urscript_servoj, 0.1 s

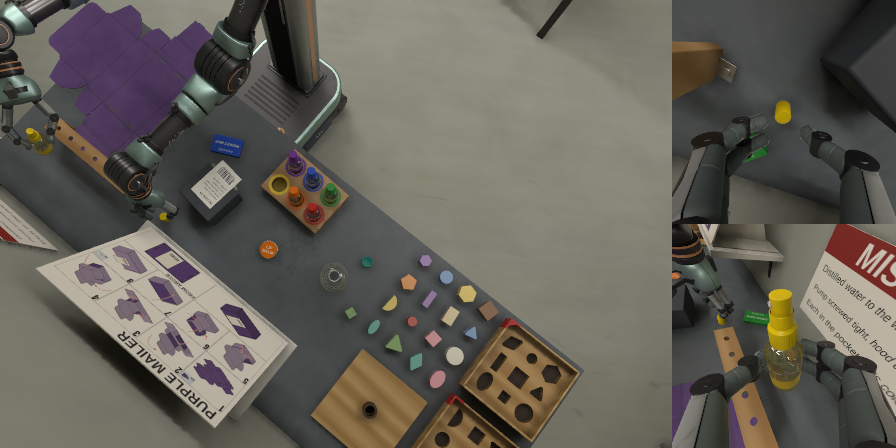R joints 30 -6 77 39 -69 19, 695 -42 223, 53 66 -53, 85 -45 29, 30, tips 0 -24 145, 12 23 146, -12 24 146. L joints 40 -3 52 -8 -81 -58, 660 236 64, 18 10 -98, -50 87 0, 33, tips 0 26 145, 12 -25 147, -12 -24 146. Torso joints 843. Base. Camera 554 746 1303, -13 -10 -99, -63 78 0
servoj([0.5312, -0.0992, 1.3465, 0.6735, -1.2013, 0.3234]) # right
rq_move(194) # right
set_thumb([0.000, -0.024, 0.145]) # right
set_index([0.012, 0.023, 0.146]) # right
set_middle([-0.012, 0.024, 0.146]) # right
servoj([0.6955, -0.0474, 0.9032, -0.1466, -1.4169, -1.0135]) # left
rq_move(187) # left
set_thumb([0.000, 0.026, 0.145]) # left
set_index([0.012, -0.025, 0.147]) # left
set_middle([-0.012, -0.024, 0.146]) # left
set_torso([0.843])
set_base([0.000, 0.000, 0.0000])

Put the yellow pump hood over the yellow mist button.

rq_move(223) # right
set_thumb([0.000, 0.007, 0.131]) # right
set_index([0.012, 0.001, 0.138]) # right
set_middle([-0.012, -0.001, 0.137]) # right
servoj([0.6950, -0.0435, 0.8137, -0.1459, -1.3275, -1.0025]) # left
rq_move(199) # left
set_thumb([0.000, 0.022, 0.145]) # left
set_index([0.012, -0.020, 0.147]) # left
set_middle([-0.012, -0.020, 0.146]) # left
set_base([0.000, 0.000, -0.0001])
